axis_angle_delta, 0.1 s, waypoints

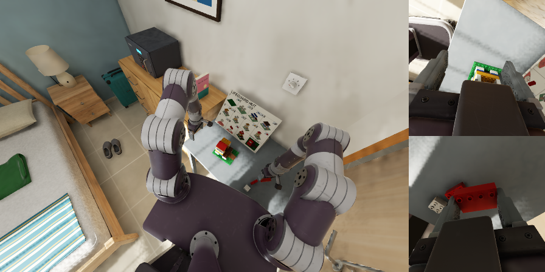R 382 -210 81, -1 0 -100, 54 -84 -1, 63. L 421 286 205, 1 0 -100, 100 -9 1, 94. Base. Camera 6 30 936, 48 23 -85, 43 -90 0

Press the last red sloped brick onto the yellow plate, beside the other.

right position: 2.3 3.5 2.0; rotation: -0.01 0.00 1.00 44.5; gripper: 5.3
left position: 0.1 0.1 0.0
base: 0.0 0.0 0.0
